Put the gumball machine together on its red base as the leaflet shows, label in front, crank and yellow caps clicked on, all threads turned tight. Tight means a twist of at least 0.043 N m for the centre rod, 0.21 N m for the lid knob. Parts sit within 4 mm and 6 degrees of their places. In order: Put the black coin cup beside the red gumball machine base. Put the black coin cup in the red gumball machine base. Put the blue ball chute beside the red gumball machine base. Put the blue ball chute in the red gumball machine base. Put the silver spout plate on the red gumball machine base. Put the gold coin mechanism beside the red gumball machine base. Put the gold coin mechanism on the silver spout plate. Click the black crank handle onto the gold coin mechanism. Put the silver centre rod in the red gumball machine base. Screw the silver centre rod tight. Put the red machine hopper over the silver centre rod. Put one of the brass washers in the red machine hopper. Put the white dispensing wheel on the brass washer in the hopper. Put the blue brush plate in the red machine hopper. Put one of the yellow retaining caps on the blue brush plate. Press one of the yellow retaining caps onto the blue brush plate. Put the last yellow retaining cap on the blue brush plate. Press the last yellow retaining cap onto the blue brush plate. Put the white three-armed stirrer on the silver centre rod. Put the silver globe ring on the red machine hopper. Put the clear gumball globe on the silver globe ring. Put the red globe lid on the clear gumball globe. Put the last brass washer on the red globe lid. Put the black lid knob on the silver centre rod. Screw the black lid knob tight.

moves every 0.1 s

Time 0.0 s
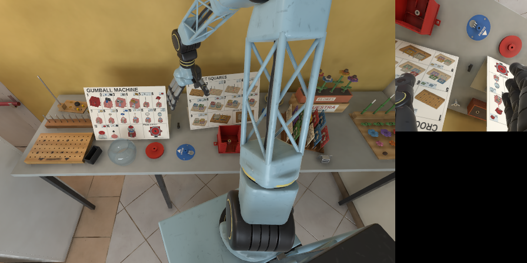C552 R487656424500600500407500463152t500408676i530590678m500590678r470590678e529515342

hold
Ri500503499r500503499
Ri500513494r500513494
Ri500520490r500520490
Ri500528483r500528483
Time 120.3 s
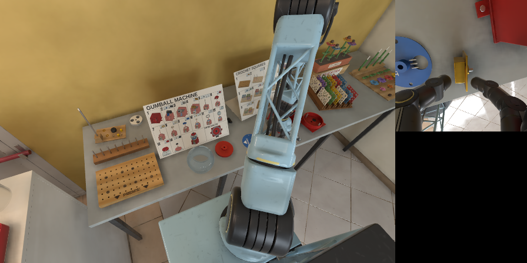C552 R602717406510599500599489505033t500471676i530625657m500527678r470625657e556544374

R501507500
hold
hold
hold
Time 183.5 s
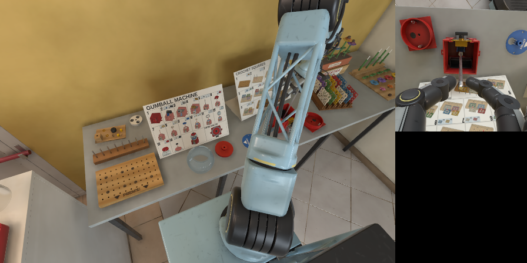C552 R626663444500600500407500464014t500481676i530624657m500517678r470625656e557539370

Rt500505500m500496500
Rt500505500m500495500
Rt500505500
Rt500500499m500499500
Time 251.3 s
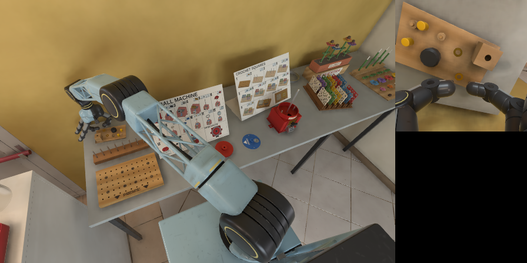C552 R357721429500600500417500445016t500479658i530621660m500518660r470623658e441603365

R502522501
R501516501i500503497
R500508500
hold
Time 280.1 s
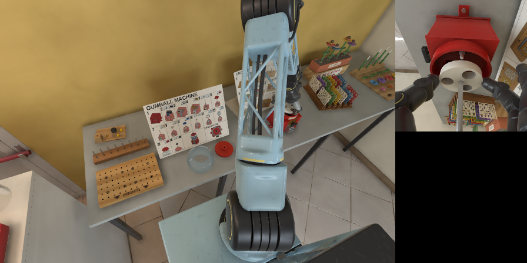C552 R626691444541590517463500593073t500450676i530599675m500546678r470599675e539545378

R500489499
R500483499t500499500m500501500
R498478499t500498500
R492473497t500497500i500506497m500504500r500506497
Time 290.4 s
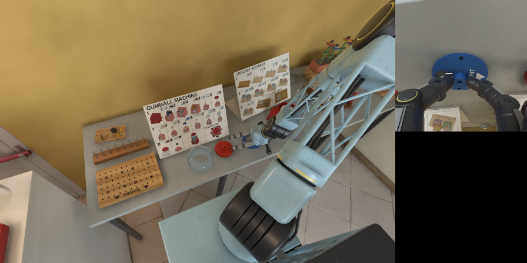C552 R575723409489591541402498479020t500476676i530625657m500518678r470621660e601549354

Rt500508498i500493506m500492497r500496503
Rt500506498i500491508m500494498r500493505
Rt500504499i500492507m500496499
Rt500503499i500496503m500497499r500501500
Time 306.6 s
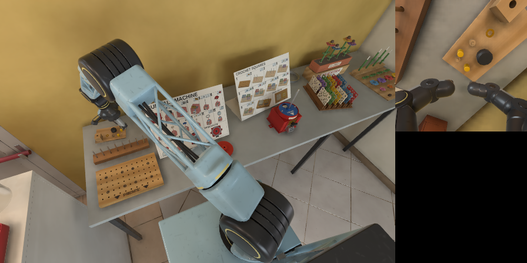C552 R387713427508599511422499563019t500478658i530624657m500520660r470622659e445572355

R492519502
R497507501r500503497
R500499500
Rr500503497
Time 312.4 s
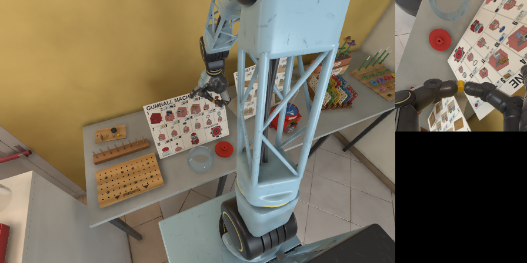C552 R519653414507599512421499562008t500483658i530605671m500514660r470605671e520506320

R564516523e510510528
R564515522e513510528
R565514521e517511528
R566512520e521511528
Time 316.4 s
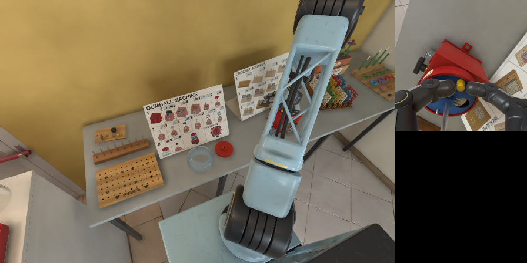C552 R617697440508599511421499562016t500479658i530618662m500518660r470619662e566542369

R500495500i500506495
R500493500
R500492499r500501499
R500492499
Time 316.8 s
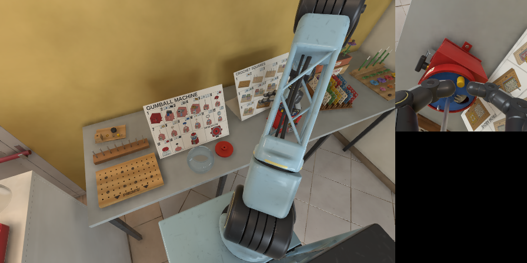C552 R617694440508599511421499562017t500479658i530624657m500519660r470624658e566541368

R499494498
R499497499
hold
hold
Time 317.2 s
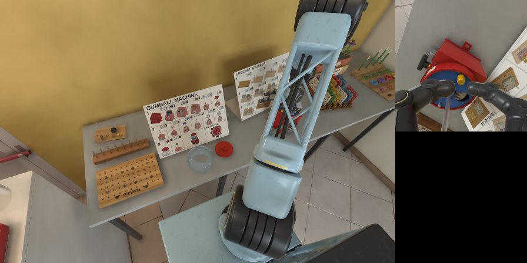C552 R617693440508599511421499562017t500479658i530624657m500519660r470624657e565540367

hold
Rt500503500m500496500
Rt500505500m500495500
Rm500495500
Rt500504500m500495500
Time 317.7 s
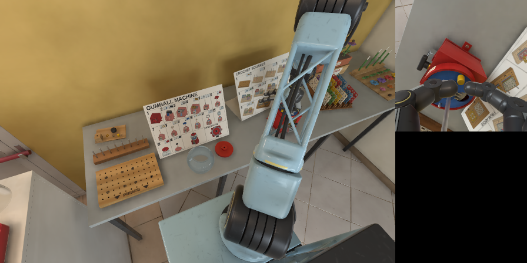C552 R617693440508599511421499562008t500483658i530624657m500514660r470624657e565540367

Rt500503500m500495500
Rt500503500m500495500
Rt500504500m500495500
Rt500504500
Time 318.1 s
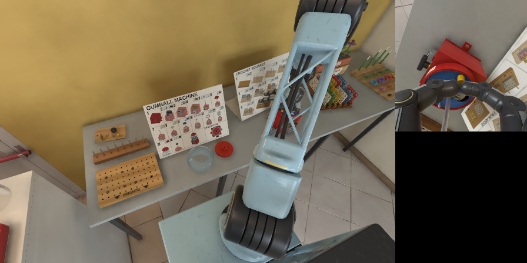C552 R617693440508599511421499562000t500486658i530624657m500508660r470624657e565540367

Rt500504500
Rt500500499m500499499
Rt500501499i500497503m500495498r500497502
R500501500i500494505r500494505
R500503500t500502499i500493506r500493506
R500504500i500492506r500493505
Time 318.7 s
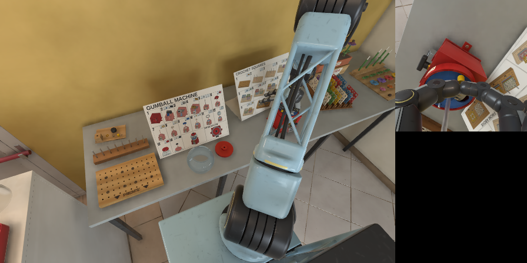C552 R617693440508599511421499562000t500487658i530620661m500507661r470620661e566540367

R500505500i500492506m500497498r500493506
R500506499r500494504
R500507499t500503499m500496498
R500507500t500504498i500495503m500493496r500498501
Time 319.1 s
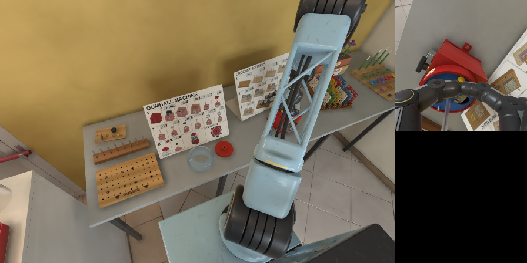C552 R617695440508599512421499562000t500488657i530612667m500507659r470611667e566541368

Rt500504498i500492505m500492496r500493504
Ri500492505m500492497r500492505
R501503500i500492505r500492505
R501498500i500492504r500492505
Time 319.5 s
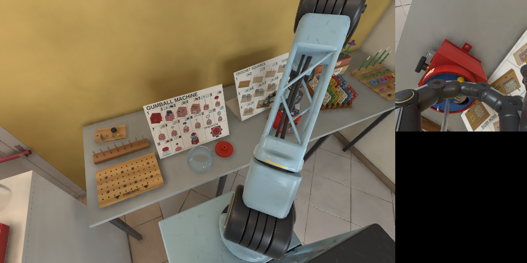C552 R617695440508599512421499562000t500488656i530604672m500506658r470604672e566541368

R501496499r500493504
R500497499i500495502
Ri500496502r500497501
Rr500498501
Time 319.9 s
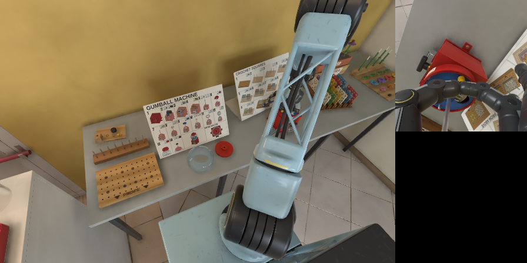C552 R617694440508599511421499562000t500488657i530596675m500506660r470597675e566540367

Rr500498501
R500491500t500503499i500502499m500495497r500501499
R500477500t500498500i500514493m500502499r500513493
R500461500t500492501i500521487m500511500r500521487
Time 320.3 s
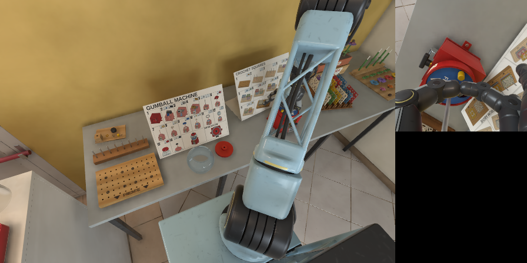C552 R617688440508599511421499562000t500487657i530603672m500508660r470604672e565538365

R500450500t500490500i500525483m500513500r500521486
R500444500i500516489r500515489e484476478
R500443500i500510492r500510492
R499446500t500498500r500506495
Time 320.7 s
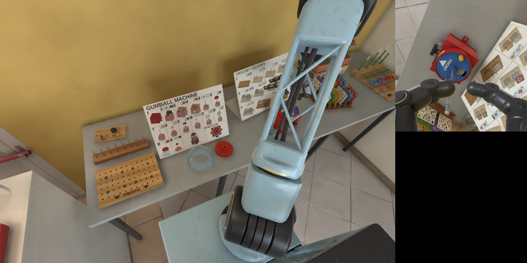C552 R617665440508599512421499562018t500478657i530623659m500519660r470623659e559528356

R500452500499500500500
R501466500i500503497
R500483501
hold
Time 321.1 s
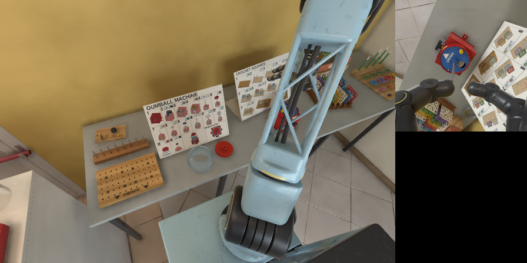C552 R617653440508599511421499562019t500478657i530622659m500520660r470625657e557523350

hold
hold
R484500496
R467500493
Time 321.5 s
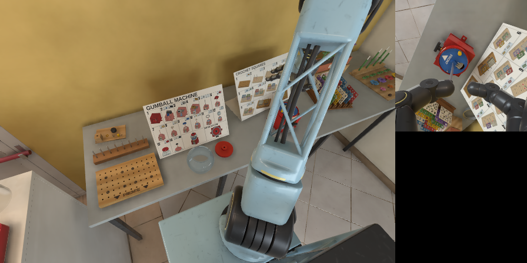C552 R612654439508599511421499562019t500477657i530622659m500520660r470625657e555523350

R448499491500502500500
R440500490500504500500
R434501490499506500500
R432502490499508500500
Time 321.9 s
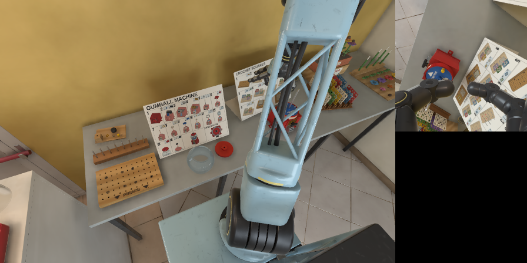C552 R588654435509599511426499567019t500478657i530622659m500520660r470625657e544517344

R431501489499508501500
R431500490500508501500
R431500490499508501500
R431499490499508500500
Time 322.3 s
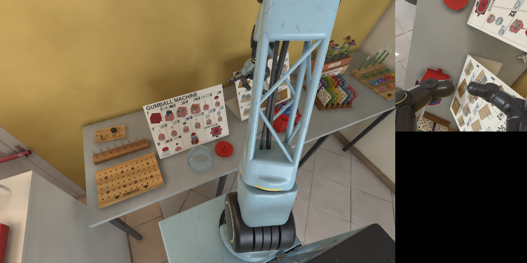C552 R559654431509599509434499575019t500478657i530622659m500520660r470625657e531513338

R431498490499508500500e469495487
R432496490500508501500e471495487
R431496490500508501500
R432496490499508500500
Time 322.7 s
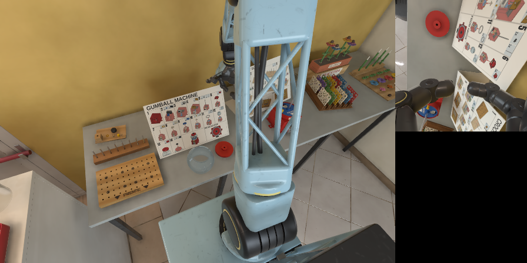C552 R531653427510599508444499583019t500478657i530622659m500520660r470625657e519511332

R432496490499507500500
R432496490500507501500
R432497489500508501500
R432497489500508501500
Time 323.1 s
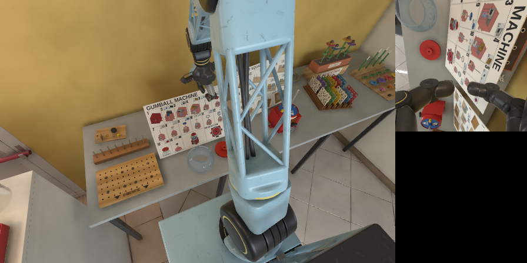C552 R503651423511599507454499589019t500478657i530622659m500520660r470625657e509511328

R431498490499508500500
R431498490500508500500
R432499490500508500500
R432500490500508501500
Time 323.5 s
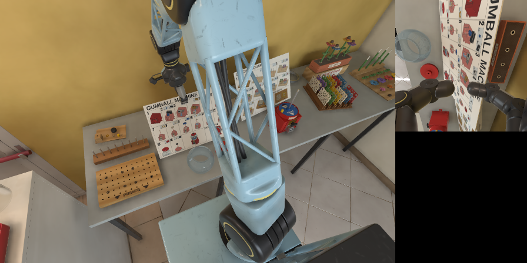C552 R475651419512599506464499593019t500478657i530622659m500520660r470625657e498513327

R432502491500508501500
R431505491500508500500
R431508492500507500500e463517502
R432511492500507500500e461520503
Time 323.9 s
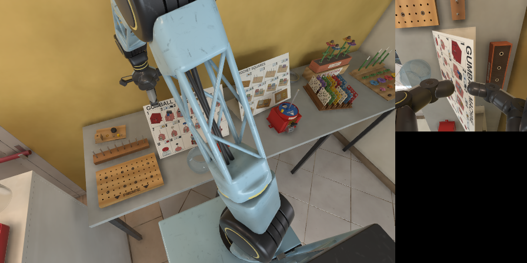C552 R446653416513599504475499597019t500478657i530622659m500520660r470625657e485519328

R434516493500508501500e461522505
R435521494500508501500
R439529496500508501500
R442537498500508500500
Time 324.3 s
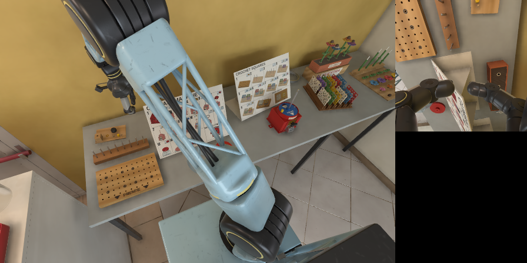C552 R420663414513599503487499599019t500478657i530622659m500520660r470625657e468530331

R448545500501508500500
R453551503501508500500
R459555505501507501500
R464557507501507501500
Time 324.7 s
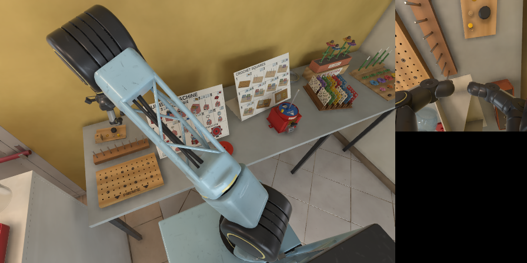C552 R401684415515599501498499600019t500478657i530622659m500520660r470625657e451548337

R468556507501505501500
R471553507501503501500
R474551508
R476549508
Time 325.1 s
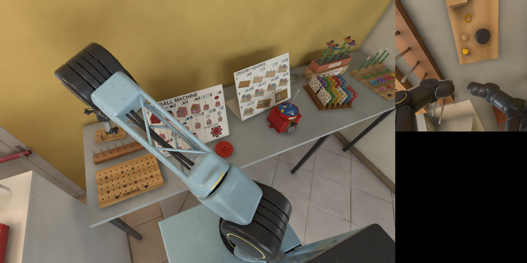C552 R388705418515599501502499600019t500478657i530622659m500520660r470625657e439568343

R479543507
R483535506
R491520504
hold
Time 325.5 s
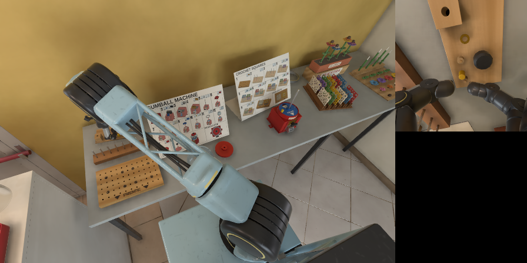C552 R382718419515599501502498600019t500478657i530622659m500520660r470625657e434582347

hold
R501499501500500501500
hold
R500502501
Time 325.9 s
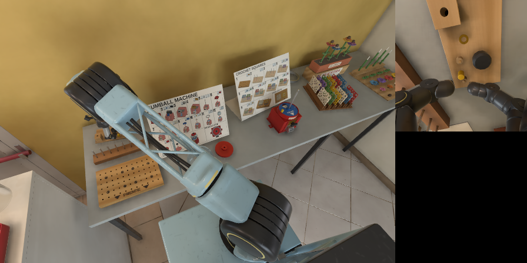C552 R382718420514599501502498600019t500478657i530622659m500520660r470625657e435582347

R501510501
R502520501
R502522501
R502517500
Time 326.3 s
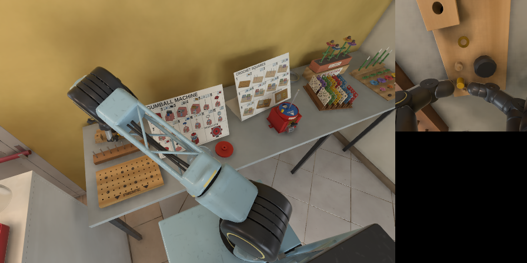C552 R383725420514599501502498600019t500478657i530622659m500520660r470625657e434586348

R501508500
hold
hold
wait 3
Rt500504500i500503497m500497500
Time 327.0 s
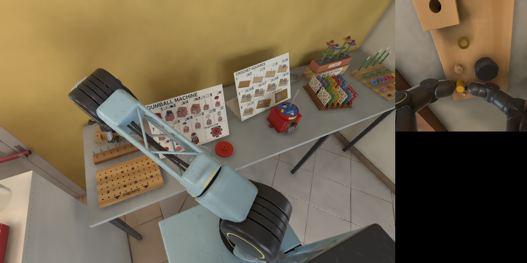C552 R383726420514599501502498600019t500478657i530622659m500520660r470625657e433588349

R501499499t500505500m500495500
hold
Rt500504500i500503497m500499500
Rm500501500
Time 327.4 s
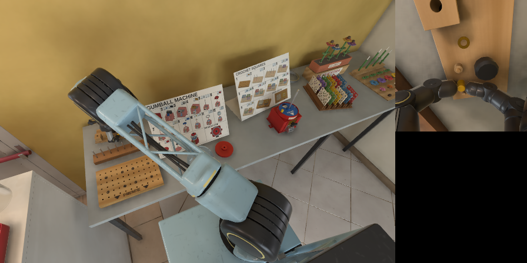C552 R383726420514599501502498600011t500482658i530621660m500517660r470625657e433587349

Rt500503500
Rt500499500i500503497m500497499r500499501
Rt500500499i500500499m500495498r500494505
Ri500497502r500493506
Rt500501499i500497503r500492506
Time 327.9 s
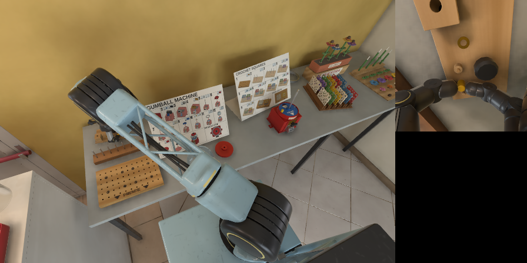C552 R383726420514599501502498600010t500483657i530617664m500516660r470620661e433587349

Ri500498501r500492506
Rr500492506
Ri500499501r500492505
Ri500494504r500494504
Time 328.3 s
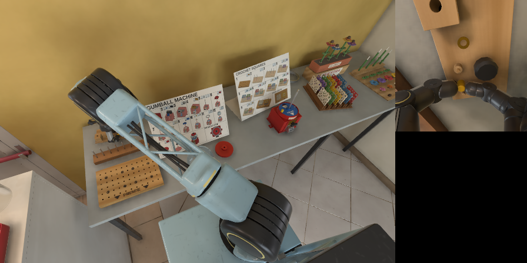C552 R383726420514599501502498600010t500483657i530615665m500516660r470611668e433587349

R500498500i500494504r500496503
R500490500i500499500r500497502
R501480500500501500500
R503466501500504500500m500497499r500499500
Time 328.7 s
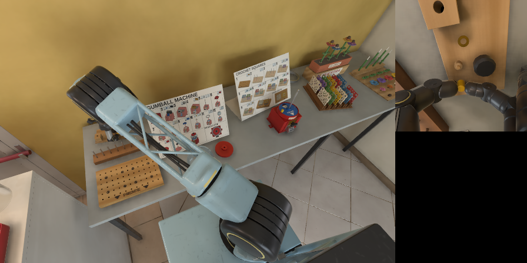C552 R383722420514599502502498600009t500483657i530607671m500515660r470606671e434584348

R505454502500507501500i500508494m500498500r500502499
R509447504500509501500i500508494r500503498
R512444507501511501500i500508494r500503498
R518443512501513501500m500497499r500502498
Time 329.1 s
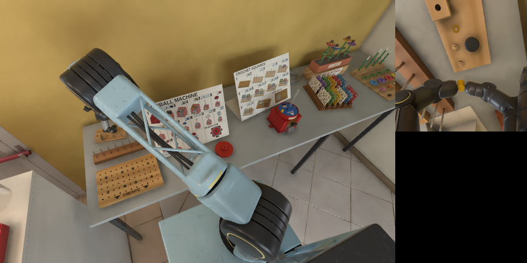C552 R386702421512599501515497599009t500483657i530610669m500515660r470608669e439570345

R524442516500514501500
R534445522500514501500t500502499m500497498r500501500e521469499
R540451526500514501500i500504497m500496498r500499501e523472501
R547458527500515500500r500497502
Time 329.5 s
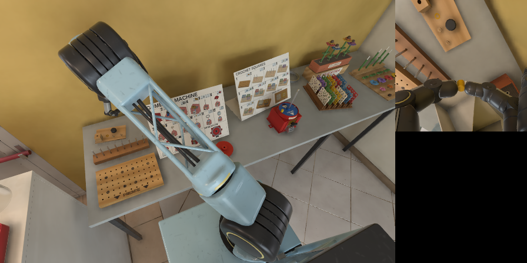C552 R399679429510600500534497594009t500483657i530611668m500515660r470610668e448556344

R553465528500515500500
R558471527500515501500i500503498r500498501
R561476526500515501500
R562480523500515501500t500501500i500503497m500498499
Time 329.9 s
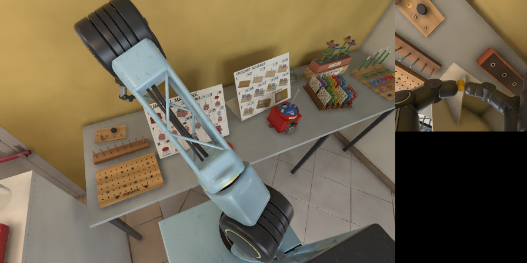C552 R422667440508600498554497584009t500483657i530612667m500515660r470606670e460546347

R564483522500514500500i500503498r500502499
R565485520500514500500i500503498r500503498
R566486518500515500500
R567488516500515501500
